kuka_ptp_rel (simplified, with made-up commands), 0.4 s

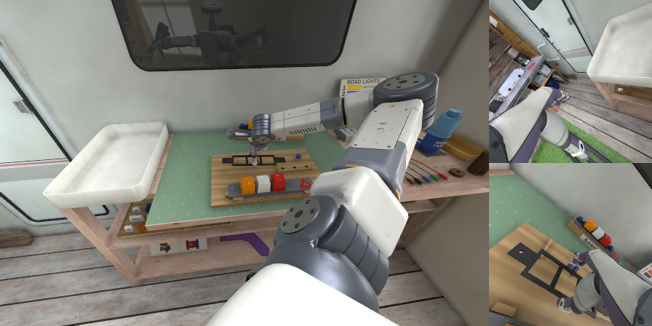R joints 40 109 -62 114 54 -55 85, 378 -614 86, 0 -1 -100, 55 -83 1, 60, tips 15 9 125, 24 83 125, 6 83 125, -10 42 56, -22 42 51. L joints 89 14 -68 86 53 -97 62, 625 2 258, 0 0 -100, -100 0 0, 96, tips 15 12 123, 21 -106 124, 4 -106 125, -13 -107 122, -28 -104 102. Torso joints 649. Base. Head -59 39. Camera 95 -74 552, 40 -67 -63, -86 -52 0

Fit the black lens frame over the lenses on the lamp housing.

R: PTP_REL {A1 3.58, A2 10.89, A3 -5.95, A4 15.26, A5 -2.91, A6 2.36, A7 4.55}
R: GRIP(45.0)
R: SET_ring({ring_x 0.3, ring_y 1.7, ring_z -0.4})
R: SET_little({little_x -0.6, little_y 0.7, little_z -1.5})
L: PTP_REL {A1 0.05, A2 -0.12, A3 -0.01, A4 -0.22, A5 0.01, A6 0.03, A7 -0.09}
